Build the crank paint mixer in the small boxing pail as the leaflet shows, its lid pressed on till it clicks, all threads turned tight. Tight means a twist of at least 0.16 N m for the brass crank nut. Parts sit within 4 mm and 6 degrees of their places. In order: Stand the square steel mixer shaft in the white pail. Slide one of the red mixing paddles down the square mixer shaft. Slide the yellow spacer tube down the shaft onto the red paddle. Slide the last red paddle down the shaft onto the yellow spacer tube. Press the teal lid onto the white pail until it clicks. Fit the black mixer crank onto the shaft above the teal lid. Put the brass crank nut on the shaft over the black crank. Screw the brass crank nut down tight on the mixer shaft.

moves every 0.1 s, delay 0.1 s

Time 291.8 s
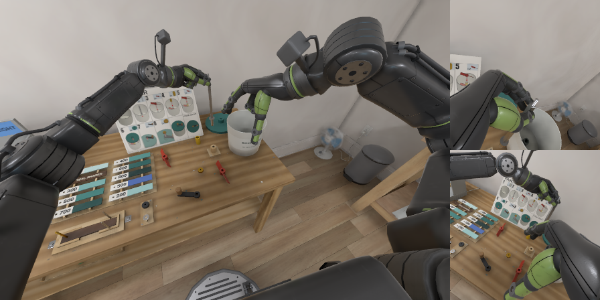C546 R507555327462592490448487584096t515488623i524605624m506606625r490540566l478539559e609545302 L482554396586547520523500403005t515465624i523444625m506445625r489458556l478458551e417552293

L499486498e504493501
hold
hold
L499499498
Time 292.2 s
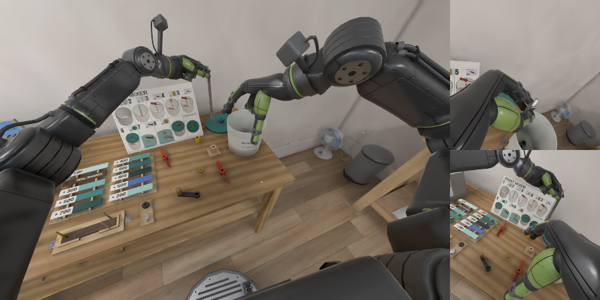C546 R507555327462592490448487584096t515488623i524605624m506606625r490540566l478539559e609545302 L482551396586547520523500403005t515465624i523444625m506445625r489458556l478458551e418551294

hold
B505495493
B514487482
B524478470
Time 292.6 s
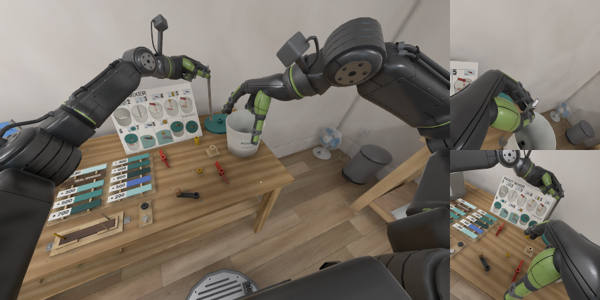C546 R508555327462592490448487584096t515488623i524605624m506606625r490540566l478539559e609545303 L482551396586547520523500403005t515465624i523444625m506445625r489458556l478458551e418551294

B532471460
B538464451
B542459445
Lt500486495i499505498r500499500 B543457442
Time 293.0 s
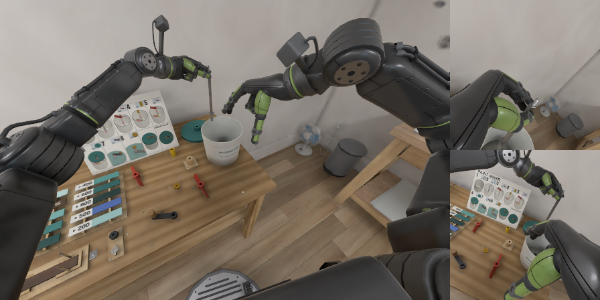C546 R508555328462592490448488584096t515488623i524605624m506606625r490540566l478539559e610545301 L483552396586547520523500403005t515465624i523444625m506445625r489458556l478458551e420551294

B543457442
B541459445
B537464451
B530470460
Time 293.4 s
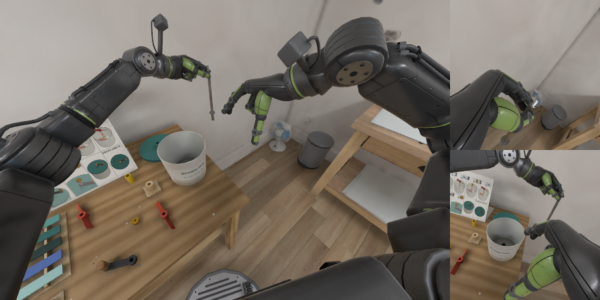C546 R508555326462592490448488584096t515488623i524605624m506606625r490540566l478539559e609545300 L482551395586547520523500403005t514465624i523445625m506445625r490457556l478458551e417550292

B523478470
B515487481
hold
hold
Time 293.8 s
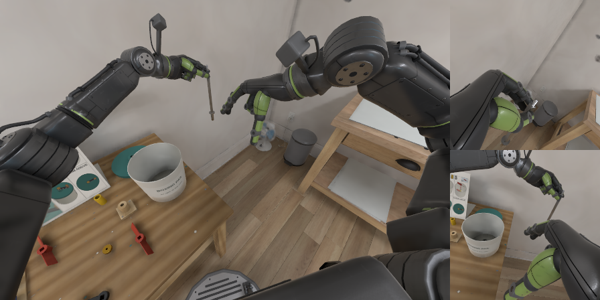C546 R507555326462592490448487584096t515488623i524605624m506606625r490540566l478539559e607545300 L481551395586547520523500403005t514465624i523445625m506445625r490457556l478458551e415550291

hold
hold
hold
hold
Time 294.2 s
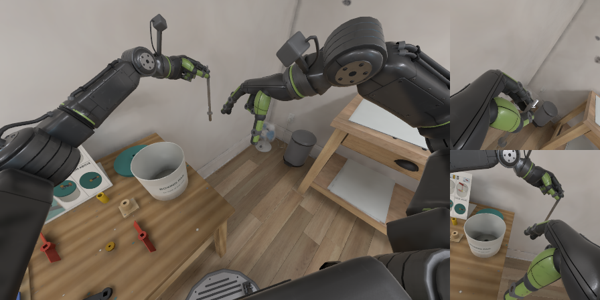C546 R508555327462592490448487584096t515488623i524605624m506606625r490540566l478539559e610545302 L482551396586547520523500403005t514465624i523444625m506445625r490457556l478458551e419551294

hold
hold
hold
R498498497 L488497486500496500500
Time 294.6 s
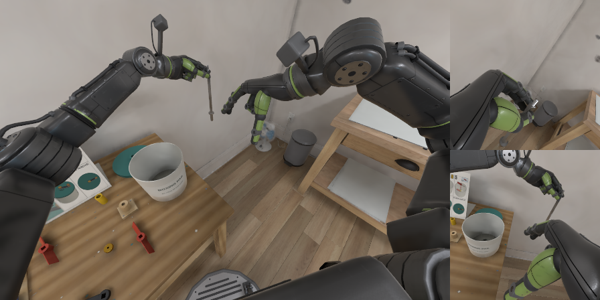C546 R507555327462592490448488584096t515488623i524605624m506606625r490540566l478539559e609545302 L482551396586547520523500403005t514465624i523444625m506445625r490457556l478458551e418551293

R500499499 L478498475500493500500
L469498466500490500500
L465499461500489499500
R499499498 L463499459500488499500
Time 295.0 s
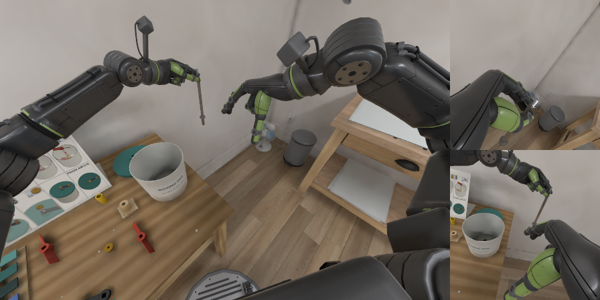C546 R508555327462592490448487584096t515488623i524605624m506606625r490540566l478539559e609545302 L470551383582547533537500407005t514465624i523444625m506445625r490457556l478458551e398550283

L463500460499488500500
L464499461499488500500e466501466
L464500461499488500500e470501466
L464501461499488500500e472503464
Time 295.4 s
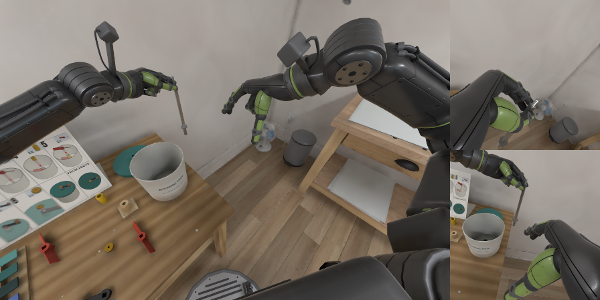C546 R508555327462592490448488584096t515488623i524605624m506606625r490540566l478539559e609545302 L454551367574547548554500416005t514465624i523444625m506445625r490457556l478458551e383550268

L464504461499488500500t500486496m500509495e475505464
L464508462499488500500e477505462
L466513464500489500500
L474527472500491500500
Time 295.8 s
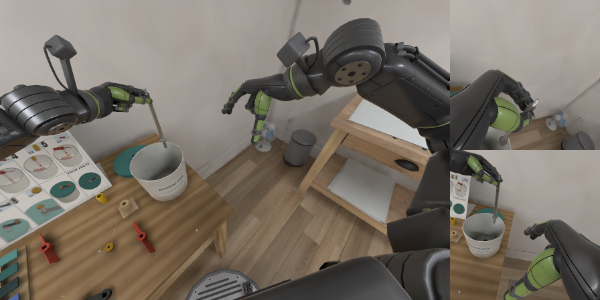C546 R508555327462592490448488584096t515488623i524605624m506606625r490540566l478539559e609545302 L438555351564547561569500427005t514465625i523445625m507445625r490457556l478458551e373553251

L483539481499494500500
L491548491499497500500
L497551497e499521491
L501550499e501521495
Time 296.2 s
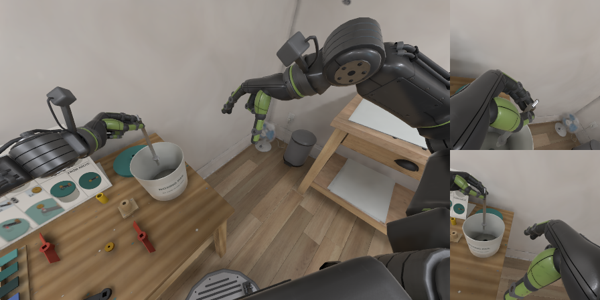C546 R508555328462592490448488584096t515488623i524605624m506606625r490540566l478539559e609545302 L433575347561547564573499431005t514465625i523445625m507445625r490457556l478458551e371562243

L501546499e502520497
L500537498e503518498
L500525498e502512499
L501511499
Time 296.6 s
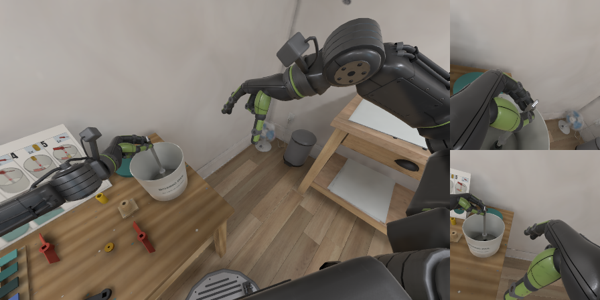C546 R508555327462592490448488584096t515488623i524605624m506606625r490540566l478539559e609545302 L433591346561547564573499431005t514465625i523445625m507445625r490457556l478458551e371568242

L501502499
hold
hold
hold
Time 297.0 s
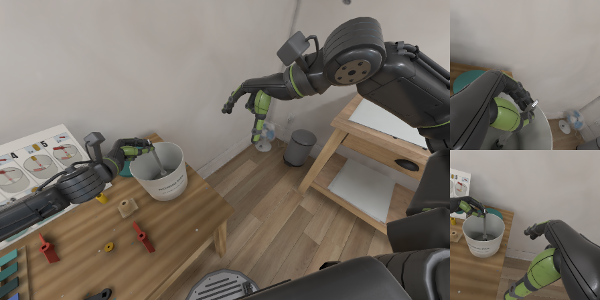C546 R508555327462592490448487584096t515488623i524605624m506606625r490540566l478539559e609545302 L433593347561547564573499431005t514465625i523445625m507445625r490457556l478458551e372570242

hold
L500499500
L500499501
hold
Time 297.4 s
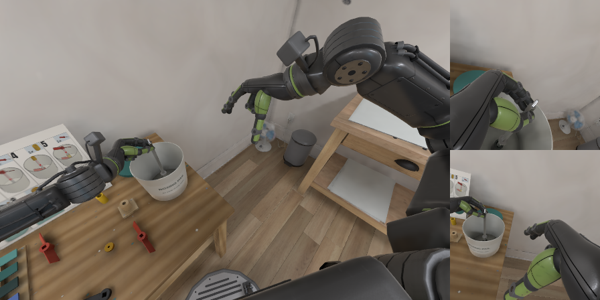C546 R508555327462592490448488584096t515488623i524605624m506606625r490540566l478539559e609545302 L433593347561547564573499431005t514465625i523445625m507445625r490457556l478458551e372570242

L501498499t501485495i500504499
hold
hold
L500501499500501500500
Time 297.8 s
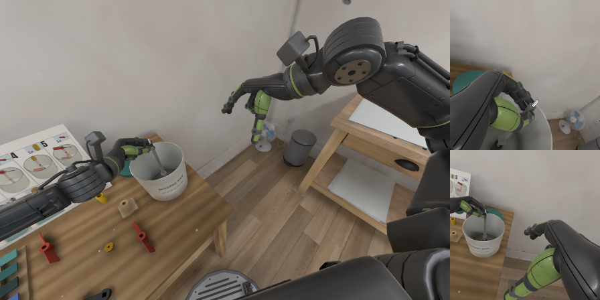C546 R508555327462592490448488584096t515488623i524605624m506606625r490540566l478539559e609545302 L433593347561547564573499431005t514465625i524445625m507445625r490457556l478458551e372570243

L500503498501503500500
L499505498501503500500
L499505498
L500504498500501499500
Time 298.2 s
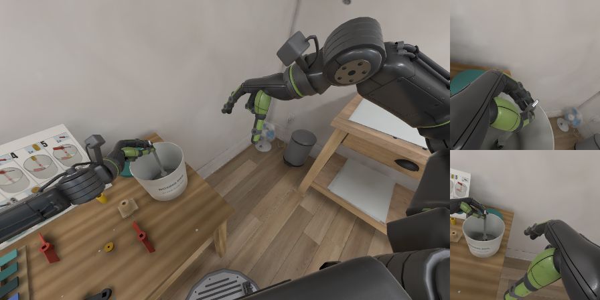C546 R508555327462592490448488584096t515488623i524605624m506606625r490540566l478539559e609545302 L433595347563546562570500429005t514465625i524445625m507445625r490457556l478458551e372570241

L500504499
L500504499
L501504499
L501504499
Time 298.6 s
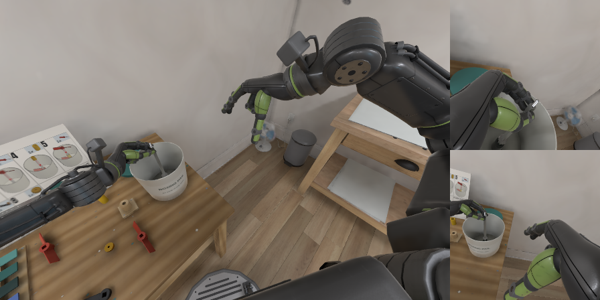C546 R508555327462592490448488584096t515488623i524605624m506606625r490540566l478539559e609545302 L433597347564546562570499429005t514465625i524445625m507445625r490457556l478458551e372571241

L501504499
L500504498
L500505498
L500504499
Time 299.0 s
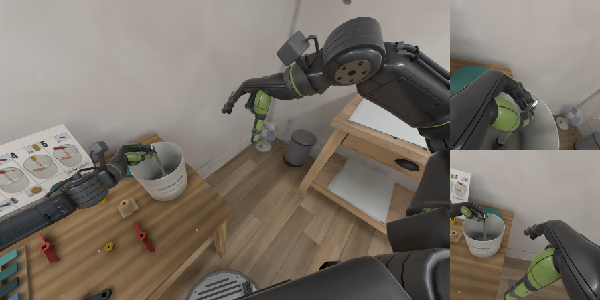C546 R508555327462592490448488584096t515488623i524605624m506606625r490540566l478539559e609545302 L433600347564546562570499429005t514465625i524445625m507445625r490457556l478458551e372573241

L501504499
L500504499
L500505499
L500504499
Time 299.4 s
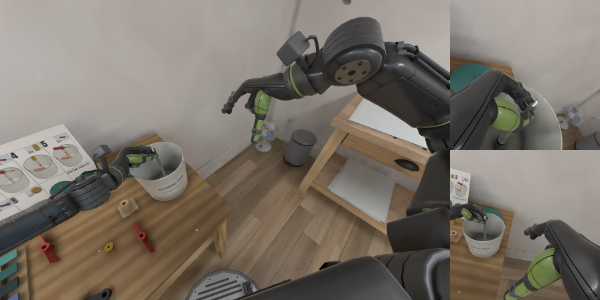C546 R508555327462592490448488584096t515488623i524605624m506606625r490540566l478539559e609545302 L433603347564546562570499429005t514465625i524445625m507445625r490457556l478458551e373575241

L500502499
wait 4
L500500499
hold
hold
Lt501488496i499503499m499508496
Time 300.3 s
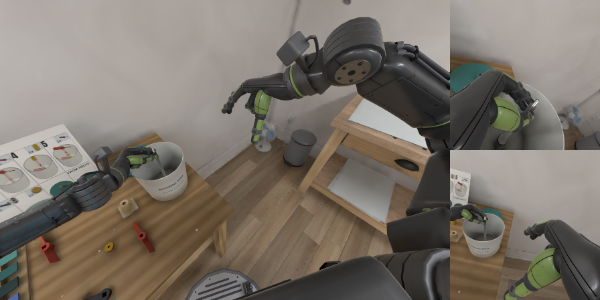C546 R508555328462592490448487584096t515488623i524605624m506606625r490540566l478539559e609545302 L433604347564546562570499429005t515465625i524445625m507445625r490457556l478458551e373575241

Lt500495498i500501499m500504498
Lt500501500i500499500m500499500
Lt500503500i500497500m500497500
Lt500504500i500495500m500495500
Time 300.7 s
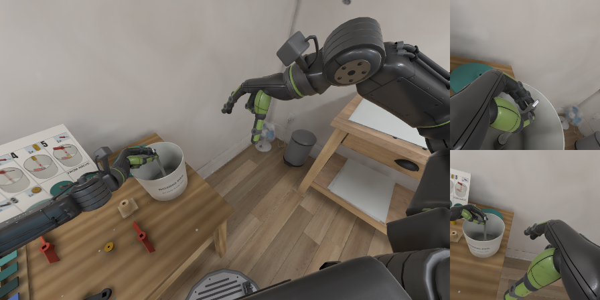C546 R508555328462592490448488584096t515488623i524605624m506606625r490540566l478539559e609545302 L433604347564546562570499429009t515467625i524443625m507443625r490457556l478458551e373575241

Lt500508500i500490500m500489500r500502503l501502502
Lt500505500i500492500m500491500r500501503l500501503
Lr500502506l501502506
Lr500500504
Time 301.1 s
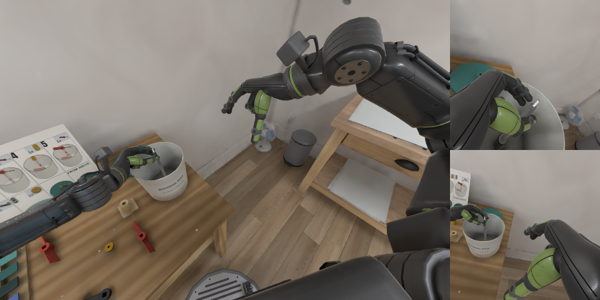C546 R508555327462592490448488584096t515488623i524605624m506606625r490540566l478539559e609545302 L433604347564546562570499429024t515473625i524434625m507434625r490458560l478460554e373575241

Ll500500502
Lr500500502l500500502
L500486499r500500502
L500470498i500499500l501501503e496482502
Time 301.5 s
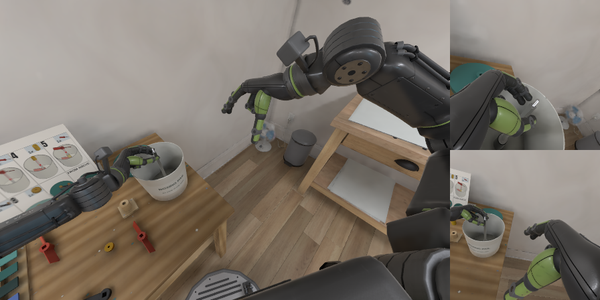C546 R508555327462592490448488584096t515488623i524605624m506606625r490540566l478539559e609545302 L433603347564546562570499429025t515473625i524434625m507433625r490459563l478460557e373575241

L491462493499503502500r500500502l501500501
L481462486498508504500t500501500i500498500m500498500l501500501
L473474481497511505500r500501501
L470488478496512505500r500501501
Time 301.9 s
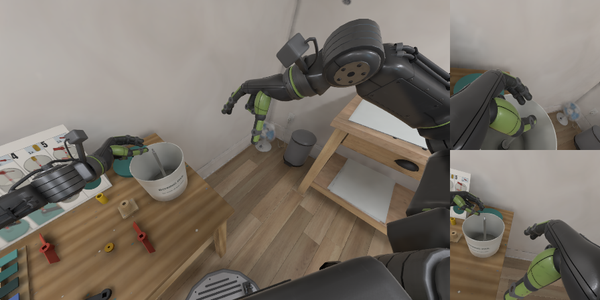C546 R508555327462592490448488584096t515488623i524605624m506606625r490540566l478539559e609545302 L428589343566550556564500423026t515474625i524432625m507432625r490459565l479461559e369564236

L469496478496511505500t500502500i500498500m499498500
L471498480497511505500
L473498482497510505500m500499500
L475498483497509505500
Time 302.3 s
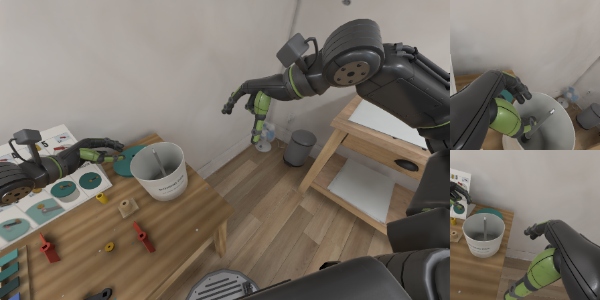C546 R508555328462592490448487584096t515488623i524605624m506606625r490540566l478539559e610545302 L415588333570558541551500414030t515475625i524431625m506430625r490460566l479461560e367555223

L474499481497510505500t500502500i500499500m500499500
L471499479497512506500
L469498476497514507500t500503500i500498500m500498500
L465498473497516508500
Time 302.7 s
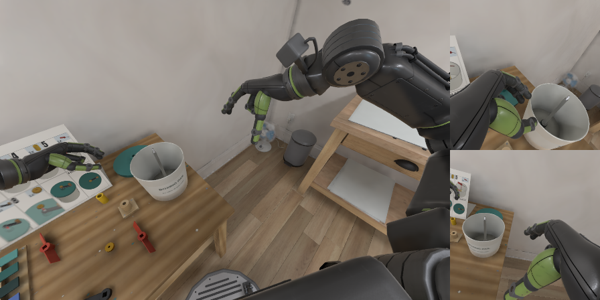C546 R508555328462592490448488584096t515488623i524605624m506606625r490540566l478539559e610545302 L400588323571566524534499406033t515477625i524429625m506429625r490460566l479461560e367553212

L461498470497517509500t500502500i500497500m500497500
L460499469497517509500m500498500
L460501469498518509500t501502500i500498500m500498500
L461508470498519510500
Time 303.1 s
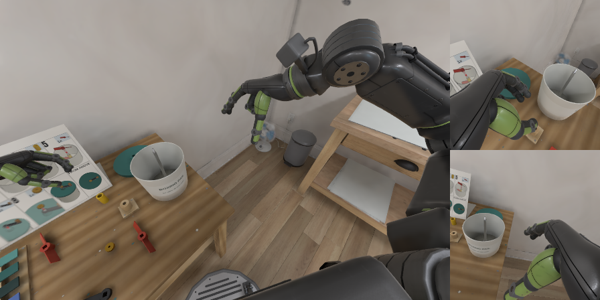C546 R508555328462592490448487584096t515488623i524605624m506606625r490540566l478539559e610545302 L382588309565576504509498400038t515479625i524426625m506426625r490460566l479461560e367552209

L463516472499519511500t500502500i500499500m500499500
L467525474500519511500m500499500
L471532476501518511500t500502500i500499500m500499500
L474538478501518510500t500501500m500499500e498502512
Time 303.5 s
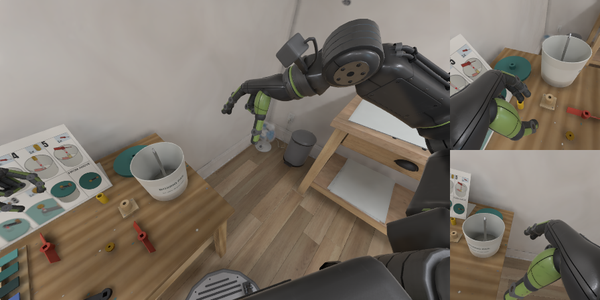C546 R508555328462592490448488584096t515488623i524605624m506606625r490540566l478539559e610545302 L368597298553584489485497401040t515481625i524426625m506425625r490460566l479461560e367553211

L476541480502518510500t500501500i500499500m500499500e498502514
L477541481502517511500
L478541481502517510500t500501500i500499500m500499500
L479541481502517510500
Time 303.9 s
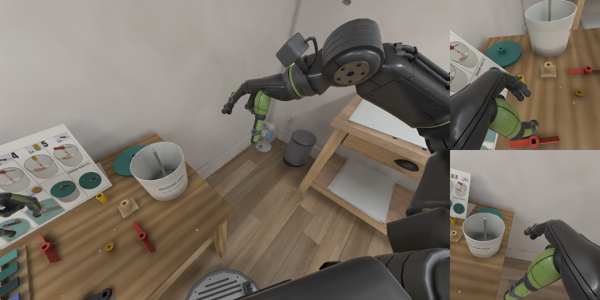C546 R508555328462592490448488584096t515488623i524605624m506606625r490540566l478539559e610545302 L355618288534592479457495410043t515482625i524425625m506424625r490460566l479461560e367556219

L480539482502516510500
L485533486502511507500
L492525492501506504500
L497513497500503502500
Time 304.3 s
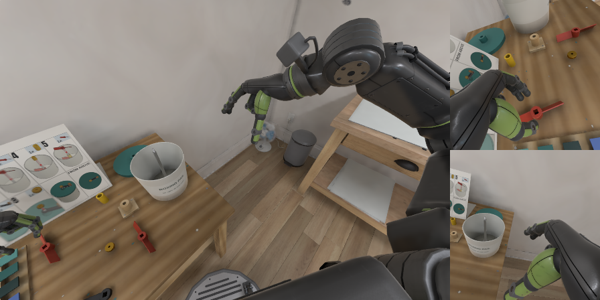C546 R508555328462592490448488584096t515488623i524605624m506606625r490540566l478539559e610545302 L348632282522595477443493418043t515482625i524424625m506424625r490460566l479461560e367559223

hold
hold
L502498499
hold
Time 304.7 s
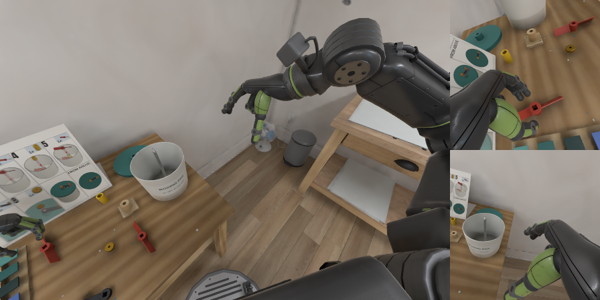C546 R508555328462592490448488584096t515488623i524605624m506606625r490540566l478539559e610545302 L347635282520595476442492419044t515482625i524424625m506424625r490460566l479461560e367561225

L502500499
L505508501
L510518502500501501500t500498500
L510522502t500499500i500501500m500501500
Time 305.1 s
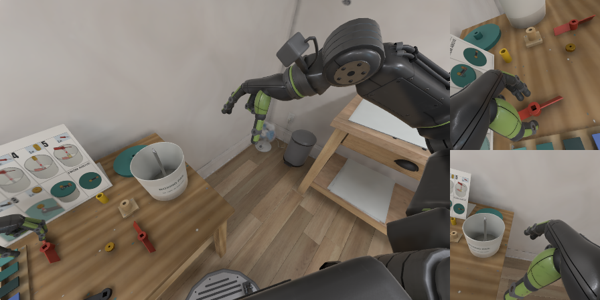C546 R508555328462592490448488584096t515488623i524605624m506606625r490540566l478539559e610545302 L349639282520595476442492419043t515482625i524424625m506424625r490460566l479461560e368562226

L507521501i499500500
L504518500t500495499i499502500m500503499e502506509
L502515499t500499500i500502500m500502500
L500507500t500495499m500502500
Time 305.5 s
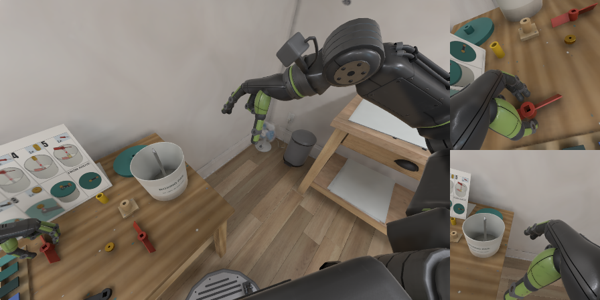C546 R508555328462592490448488584096t515488623i524605624m506606625r490540566l478539559e610545302 L351647283520595476442492419039t515479624i523425625m506426625r490460566l479461560e368565228

L501502499t500501500m500500501
hold
Lt500497500i500504500m500505500
Lt500499500i500503500m500503499
Lt500494500m500503499r500500499l500500499
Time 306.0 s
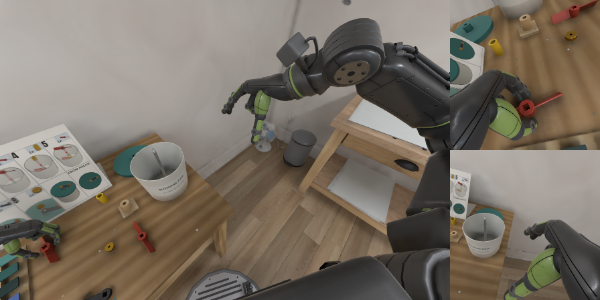C546 R508555328462592490448488584096t515488623i524605624m506606625r490540566l478539559e610545302 L351649283520595476442492419034t515478624i524428625m506429625r490460566l479461560e368566229

Lt501488498i499505499m500505498r500500497l500500497
Lt500499500i500503500m500503500r500500501l500500501
Lt500498501i500503501m500503501r500500501l500500501
Lt500503501i500498501m500499501
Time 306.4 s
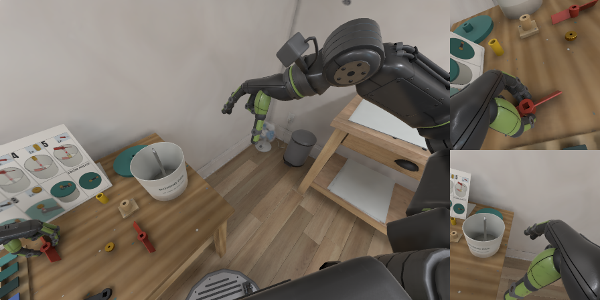C546 R508555328462592490448488584096t515488623i524605624m506606625r490540566l478539559e610545302 L350649283520595476442492419024t516471623i523432625m506432624r490460564l479461558e369566229

Lt500494499i500501500m500501500r500500499l500500499
Lt501488496i499504498m500504498r500500497l501500497
Lt501485496i499508498m500508498
L502497500r500500497l501499497
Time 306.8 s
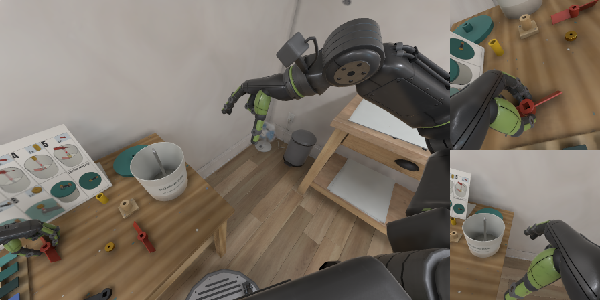C546 R508555328462592490448488584096t515488623i524605624m506606625r490540566l478539559e610545302 L350649283520595476442492419022t516470623i523433625m506432625r490460564l479461558e369566229

L502485500m500508497r500500497l501500497
L501472499
L501470499t501487496r500500497l500500498
L501474499i500507498r500499497l500500498
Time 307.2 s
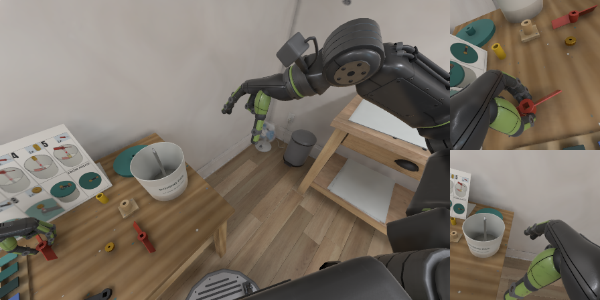C546 R508555328462592490448488584096t515488623i524605624m506606625r490540566l478539559e610545302 L351643283519595476442491419022t516470624i523434625m507433625r490460561l479461555e368563226

L501484499t500486496l500500498
L501494500r500499498l500499498
Lm499508498r500499498
Lt501485496
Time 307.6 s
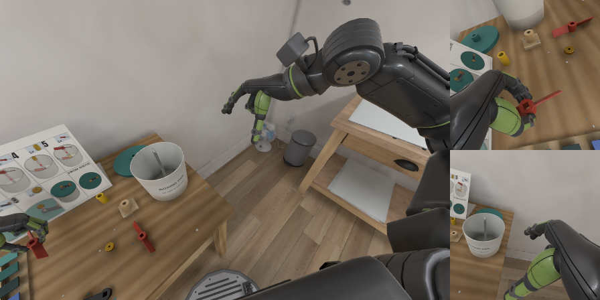C546 R508555328462592490448487584096t515488623i524605624m506606625r490540566l478539559e610545302 L351636283519595476442491419021t515470624i524434625m507433625r490459558l479460552e367560224

hold
Lm500508497r499499499l500499499
L502498499
L502497499
